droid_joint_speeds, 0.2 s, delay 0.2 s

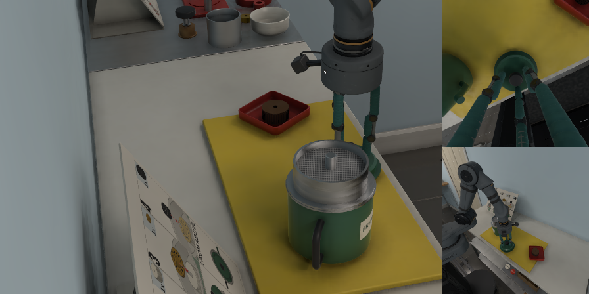R joints -6 51 19 138 -7 26 103, 393 -161 63, 0 0 -100, 43 -90 0, 48. Torso joints 803. Base. Camera 513 933 815, 8 -82 -56, -100 -6 -6

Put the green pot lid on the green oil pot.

[0.00, 0.00, 0.00, 0.00, 0.00, 0.00, 0.00, 0.84, 0.000, 0.000, 0.000, 0.00]
